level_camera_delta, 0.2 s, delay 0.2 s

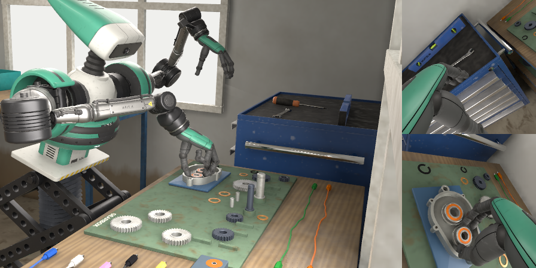R 8 381 1168, 2 100 1, 96 -2 28, 36, tips 15 21 124, 24 71 126, 6 72 125, -10 42 56, -22 42 51. L 49 157 1608, 0 100 0, -92 0 39, 96, tips 15 12 123, 21 -106 124, 4 -106 125, -13 -107 122, -28 -104 102. Base. Camera 422, 1 23 97, 100 -5 0

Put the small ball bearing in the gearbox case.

R499489500500500502477t500511500i500487499m500487500r500498510l501497509 L500500500
